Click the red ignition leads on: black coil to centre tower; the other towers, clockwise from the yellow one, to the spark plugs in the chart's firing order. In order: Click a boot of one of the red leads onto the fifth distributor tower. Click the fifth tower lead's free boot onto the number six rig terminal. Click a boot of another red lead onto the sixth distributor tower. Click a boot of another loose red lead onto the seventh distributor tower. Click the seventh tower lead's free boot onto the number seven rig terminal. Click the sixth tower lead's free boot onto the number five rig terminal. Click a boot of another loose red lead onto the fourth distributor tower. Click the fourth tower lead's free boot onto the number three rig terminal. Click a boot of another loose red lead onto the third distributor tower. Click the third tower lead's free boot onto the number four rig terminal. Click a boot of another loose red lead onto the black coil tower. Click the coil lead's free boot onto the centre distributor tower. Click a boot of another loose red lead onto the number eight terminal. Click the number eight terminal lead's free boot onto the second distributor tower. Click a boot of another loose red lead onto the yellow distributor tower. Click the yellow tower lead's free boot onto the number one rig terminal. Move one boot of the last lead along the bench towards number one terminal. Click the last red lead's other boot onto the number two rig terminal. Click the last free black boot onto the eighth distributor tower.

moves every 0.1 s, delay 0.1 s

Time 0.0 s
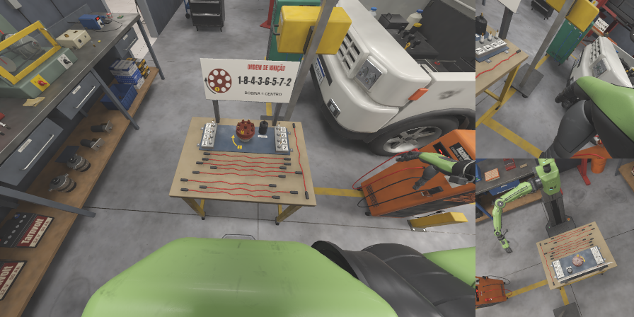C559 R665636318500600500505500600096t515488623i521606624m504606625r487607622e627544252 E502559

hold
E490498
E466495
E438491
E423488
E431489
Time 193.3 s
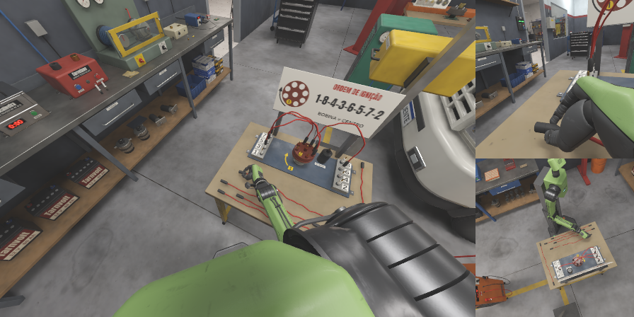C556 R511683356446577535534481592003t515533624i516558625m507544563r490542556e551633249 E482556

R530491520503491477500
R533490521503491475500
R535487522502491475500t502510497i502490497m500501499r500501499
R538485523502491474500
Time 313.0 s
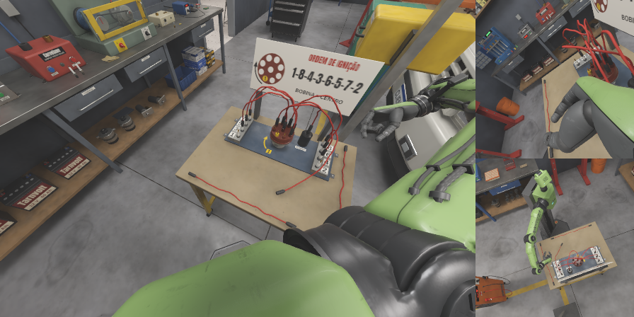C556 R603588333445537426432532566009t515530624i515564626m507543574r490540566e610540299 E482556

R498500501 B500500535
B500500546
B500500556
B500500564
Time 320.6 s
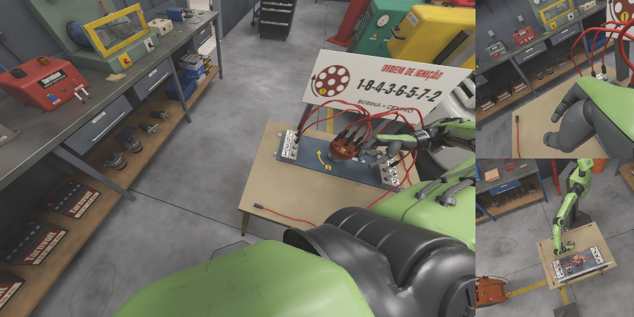C556 R614617326439561450444512582009t515530624i515564626m507543574r490540566e616550288 E482556

R523548477514506491500
R523545475513505490500
R522543474511504489500
R520540474510504488500
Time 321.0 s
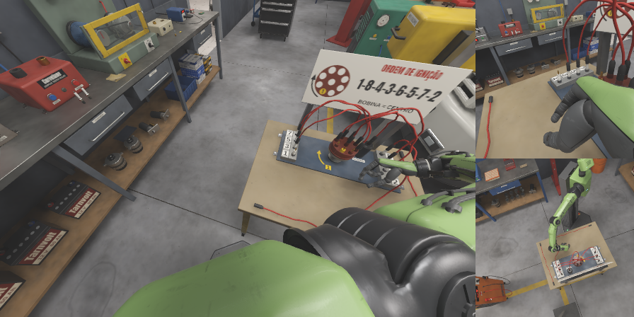C556 R624637317445578469451501587009t515530624i515564626m507543574r490540566e620559276 E482556

R519537473509503488500
R517533473507503489500
R515529475505502490500
R513523479504502491500
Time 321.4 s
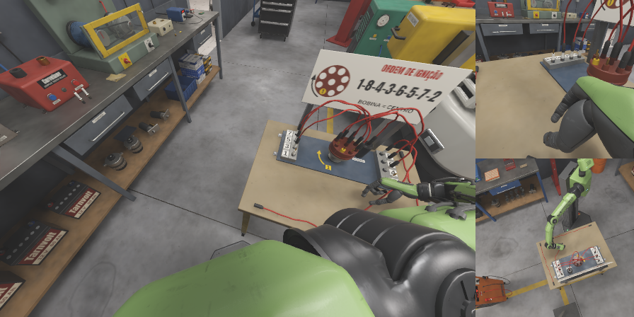C556 R632653306457588480456498590009t515530624i515564626m507543574r490540566e621564266 E482556

R510518483503501493500
R505510490
R501504496
R500500500500500499500
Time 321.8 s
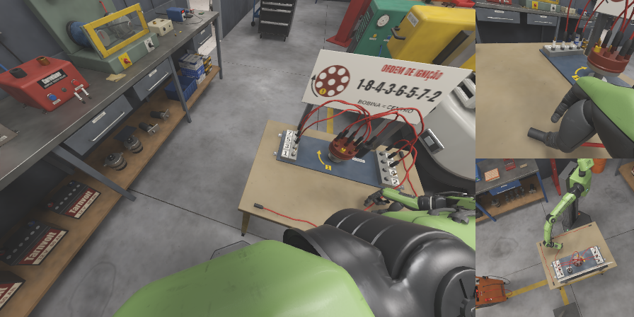C556 R635659300464592484457499590009t515530624i515564626m507543574r490540566e621567260 E482556

hold
R499501500t500498500i500502500
R495508498500502499500
R492516496500504498500
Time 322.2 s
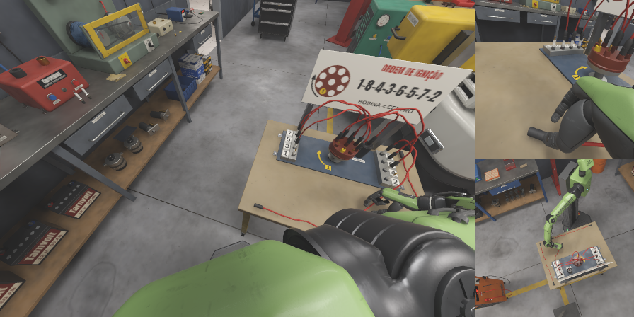C556 R635660300465592484457499590010t515529624i515565626m507543574r490540566e622567260 E482556

R492518497501503497500
R495516498502502495500
R498513500502500495500
R499510500502500495500
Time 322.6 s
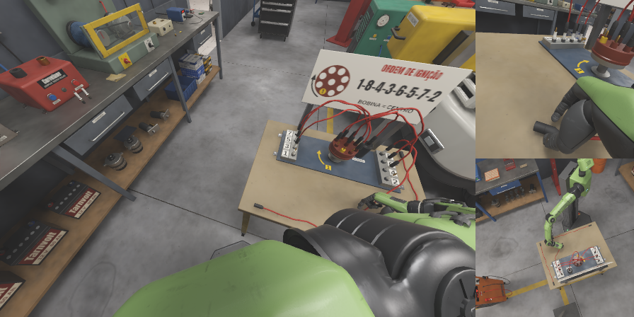C556 R633667299469594487460500592012t515528624i515566626m507543574r490540566e621569257 E482556

hold
hold
R500500500
Rt500506500i500495500
hold
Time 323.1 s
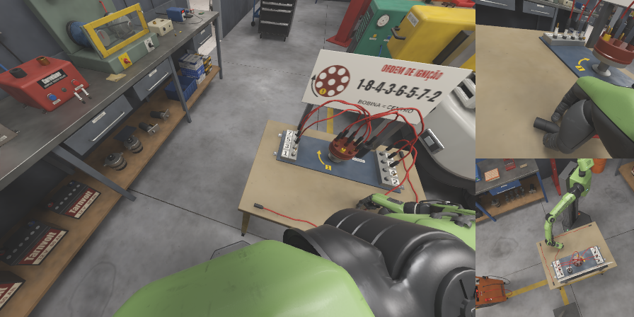C556 R633669299472595488460500592011t515528624i515566626m507543574r490540566e621569256 E482556

Ri501494500
Rt500505500i501494500
Rt500501499i500498499
Rt500509497i501491497m500500499r500500499
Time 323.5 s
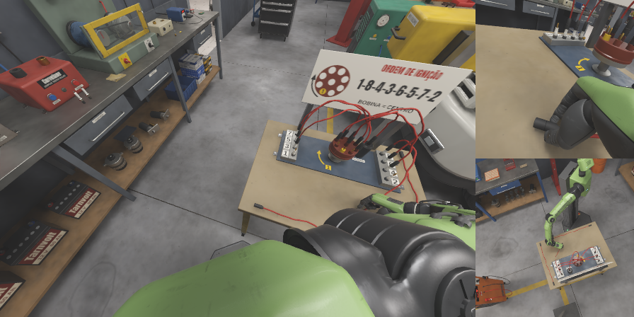C556 R633669299472595488460500592004t515533625i516561626m507543574r490540566e621570256 E482556

Rt502518493i503483493m500500497r500500497
Rt502523491i504479491
Rm500500497r500500497
Ri503479491m500500497r500500497
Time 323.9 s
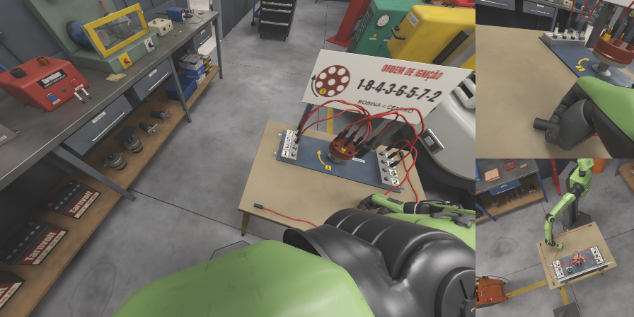C556 R633669299472595488460500592001t515535624i517559625m507544571r490540563e621570256 E482556

Rt503521492m500500497r500500497
Rm500500497r500500497
hold
R499494502500497501500m500500497r500501497
